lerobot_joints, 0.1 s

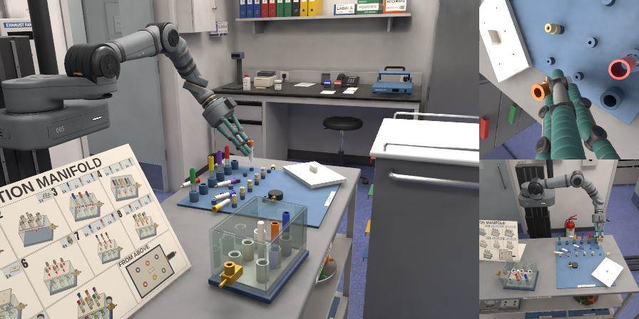R joints -28 -58 72 70 -74 61 143, 429 524 84, 67 -2 -75, -39 -86 -33, 18. Torso joints 897. Base. Camera 965 -757 509, -39 87 -31, 92 40 -3
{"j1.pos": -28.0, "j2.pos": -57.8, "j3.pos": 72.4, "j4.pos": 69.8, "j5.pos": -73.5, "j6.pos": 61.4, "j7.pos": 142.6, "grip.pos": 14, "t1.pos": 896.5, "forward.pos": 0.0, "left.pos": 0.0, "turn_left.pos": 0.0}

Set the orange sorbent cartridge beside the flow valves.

{"j1.pos": -27.7, "j2.pos": -58.2, "j3.pos": 73.6, "j4.pos": 69.2, "j5.pos": -74.4, "j6.pos": 60.7, "j7.pos": 143.7, "grip.pos": 0, "t1.pos": 896.5, "forward.pos": 0.0, "left.pos": 0.2, "turn_left.pos": 0.0}
